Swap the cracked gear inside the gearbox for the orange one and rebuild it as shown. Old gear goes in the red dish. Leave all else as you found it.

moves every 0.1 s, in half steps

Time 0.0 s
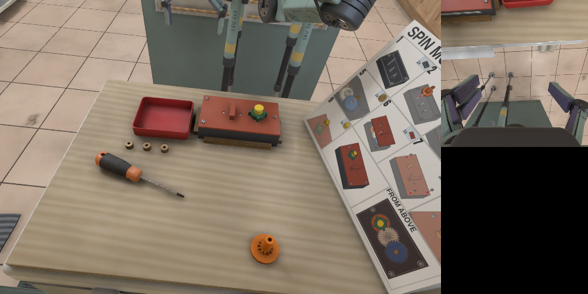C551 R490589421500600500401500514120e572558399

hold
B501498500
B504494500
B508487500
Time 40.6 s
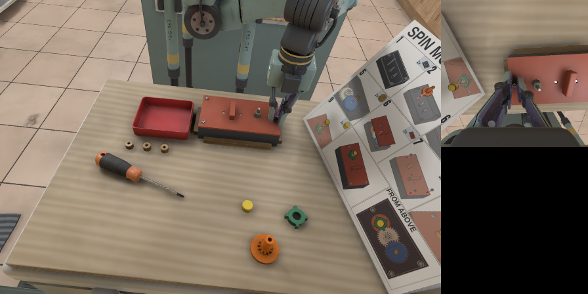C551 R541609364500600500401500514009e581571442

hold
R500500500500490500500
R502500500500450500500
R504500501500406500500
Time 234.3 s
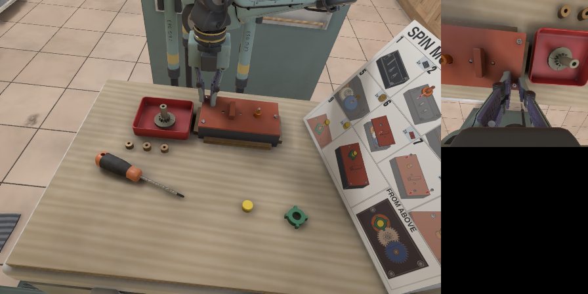C551 R500608378500600500401500489014e574560428

R506500501500376500500e502490516
R504500503500378500500e504496514
R505500505500380500500e505504507
R503500506500376500500e504508503
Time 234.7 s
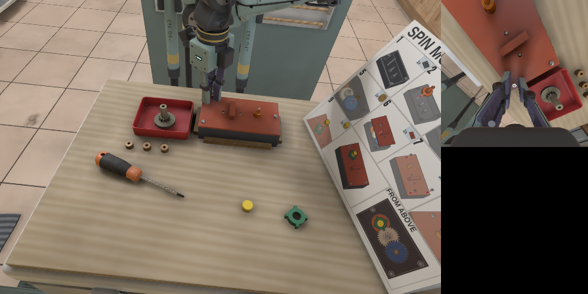C551 R501608379500600500447500415014e574559430

R503500506500378500500e501498510
R501500506500380500500e499494510
R499498506500378500500e501496506
R497500506500378500500e500502500
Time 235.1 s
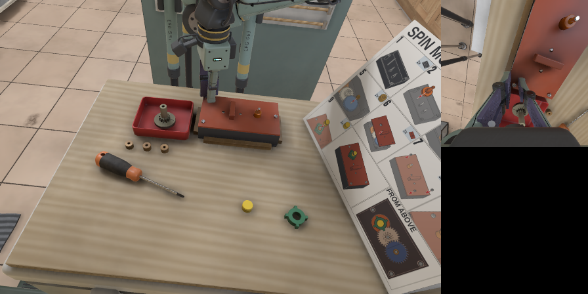C551 R502608380500600500534500406014e575558432

R497500504500380500500e502504498
R495500505500382500500e499504494
R494500503502382500500e499502494
R494500503502384500500e497498496
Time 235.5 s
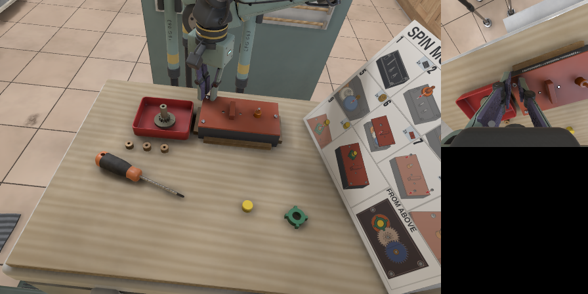C551 R501608381500600500594500466014e575559431

R494500501500384500500e498494498
R494500499500380500500e497496496
R494500497500380500500e499500492
R496500497500380500500e497502490
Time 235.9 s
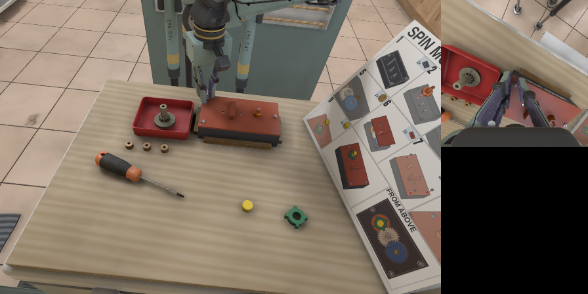C551 R499608381500600500587500549014e574558430

R496500497500376500500e497502490
R497500494500376500500e499502492
R497500494500380500500e497498494
R499500496500418500500e497500496
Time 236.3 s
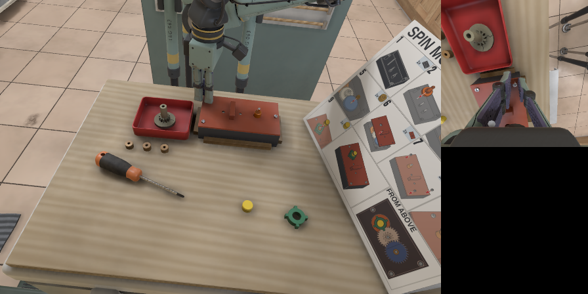C551 R499608380500600500516500599014e574558429

R500500498500464500500
hold
hold
R500500500500502500486
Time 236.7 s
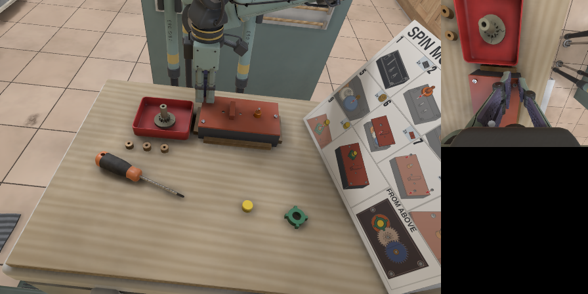C551 R499608379500600500500500600014e574558429

hold
hold
hold
hold
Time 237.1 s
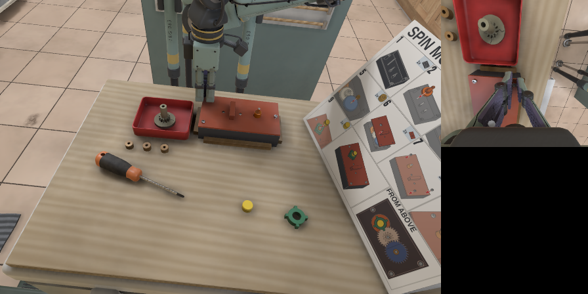C551 R499608379500600500501500600008e574558429

hold
R500500500500502500500
R500500502500540500500
R501500506500588500500
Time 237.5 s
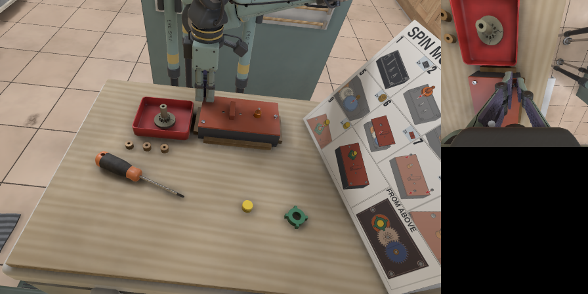C551 R499608380500600500512500599008e574560428

R503500506500616500500
R503500506500620500500e509546477
R504500503500622500500e503518494
R504500503500622500500e503502506
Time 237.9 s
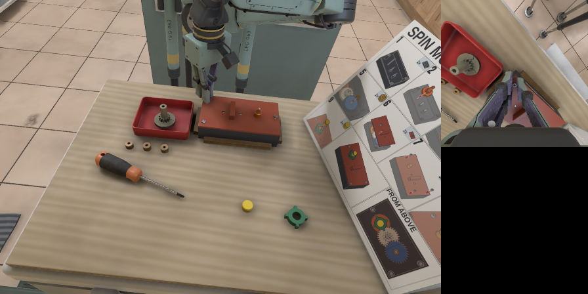C551 R499608381500600500583500556008e576570423

R506500501500622500500e503498510
R506500501500622500500e502508502
R506500499500624500500e502510498
R506500497500624500500e502502502
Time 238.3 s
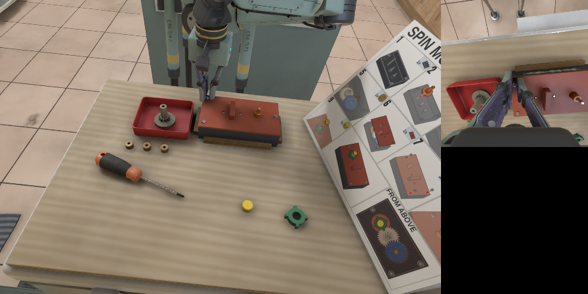C551 R501608381500600500595500470008e577571424

R506500497500624500500e499492506
R503500496500624500500e499492506
R503500496500624500500e499494504
R501500494500622500500e500494502
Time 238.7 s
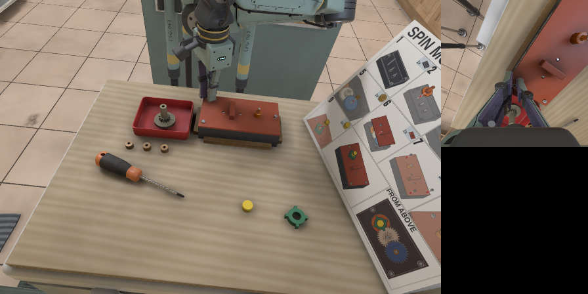C551 R502608380500600500535500407008e577570425

R501500494500622500500e500496500
R499500494500624500500e498494498
R497500494500622500500e498494498
R497500494500624502500e498494500
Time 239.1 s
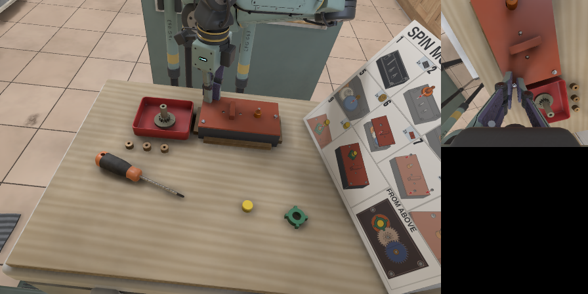C551 R502608379500600500458500409008e576569424

R496500497500620500500e497496496
R494500497500622500500e499498494
R494500499500622500500e499504490
R494500499500622500500e499502494
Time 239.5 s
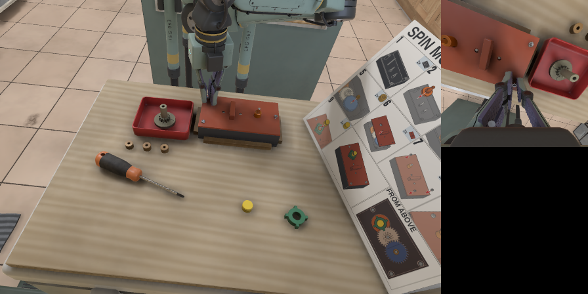C551 R501608378500600500403500475008e576568423

R494498501500624502500e499502496
R494498503500618502510e501512490
R496500503500582500506
R498500500500536500500
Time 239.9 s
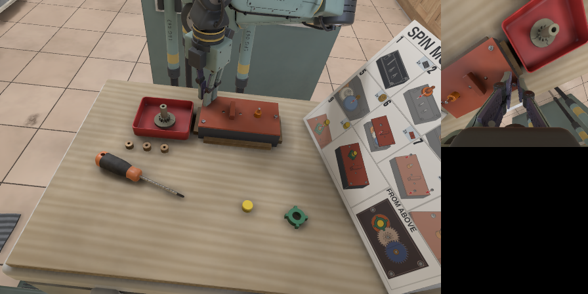C551 R499608378500600500420500561014e575570421

hold
R500500500500496500500
R502500500500458500500e499472520
R504500497500412500500
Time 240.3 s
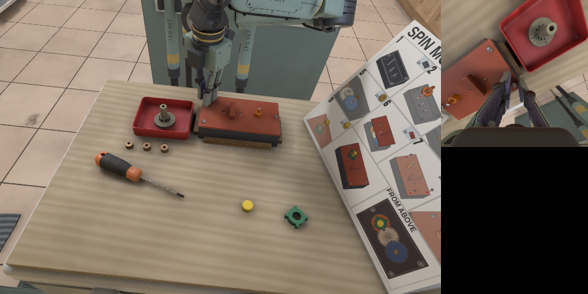C551 R499608378500600500416500554014e575569422

R506500499500384500500e491432550
R506500499500380500500e493452539
R508500501500376500500e499482520
R506500501500376500500e502492514
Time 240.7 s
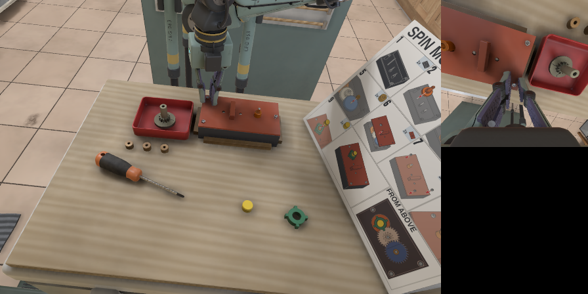C551 R501608378500600501404500471014e574559429

R506500503500378500500e502494512
R505500505500378500500e503502508
R503500506500378500500e504510501
R501500506500378500500e504510501
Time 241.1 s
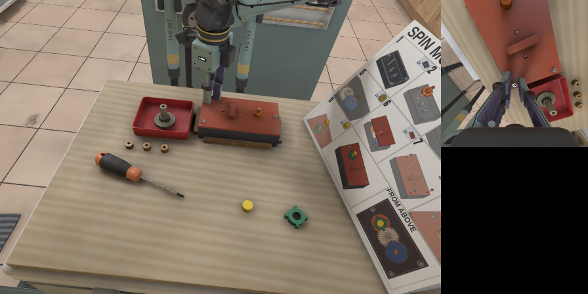C551 R502608379500600500463500407014e575559431

R501500506500376500500e499496508
R501500506500376500500e495490509
R499500506500378500500e499496504
R497500504500378500500e500502498
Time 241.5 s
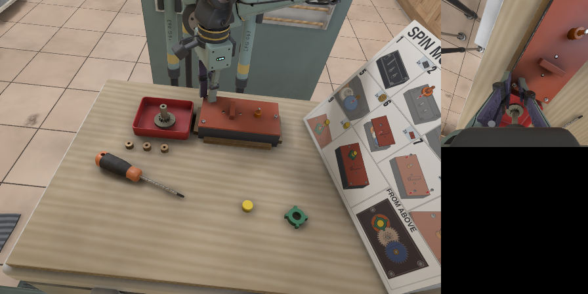C551 R502608380500600500549500413014e575559432

R495500505502378500500e499504492
R494500503502382500500e501504494
R494500503500382500500e499500496
R494500501500382500500e498496498
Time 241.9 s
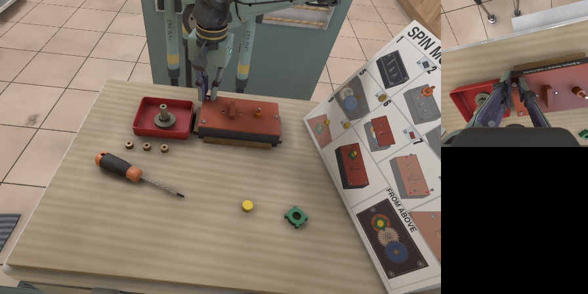C551 R501608381500600500598500482014e575559431

R494500499500380500500e496496497
R494502499500380500500e497500494
R494500497500380500500e497500490
R496500497500376500500e496502488
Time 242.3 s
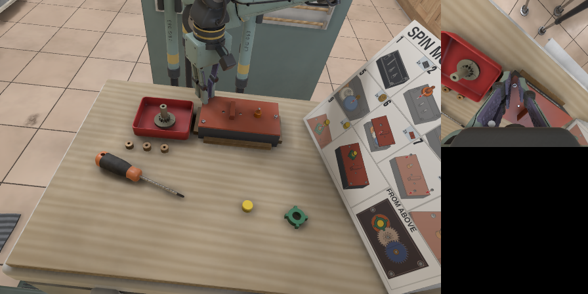C551 R499608381500600500577500564014e574559430

R497500494502376500500e499502490
R497502494500378500500e499502492
R497500496500408500500e501508490
R500500498500456500500
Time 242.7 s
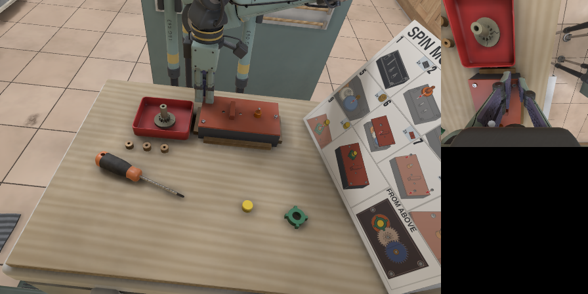C551 R499609380500600500505500600014e574559428

hold
hold
R500500500500502500486
hold
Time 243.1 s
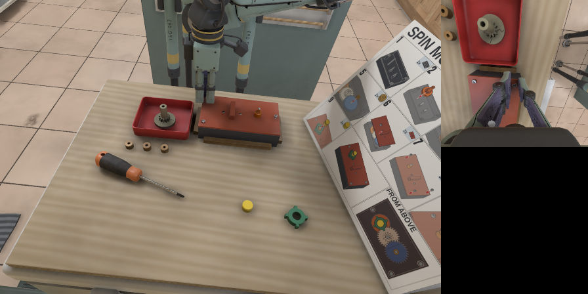C551 R499609380500600500500500600012e574560428

hold
hold
hold
hold
